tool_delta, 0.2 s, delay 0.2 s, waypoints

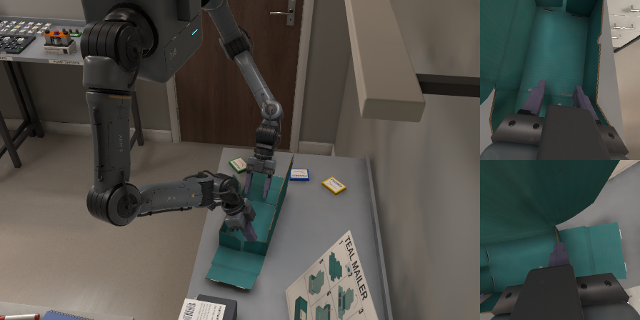R 41 1086 926, 40 91 -12, -30 1 -95, 0. L 62 1116 1155, -18 82 -55, -95 0 31, 56. Base. Camera 1169, 0 64 77, 100 0 0

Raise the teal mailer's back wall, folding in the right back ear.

R501501504499499500500 L421462437497510504494 B500500500
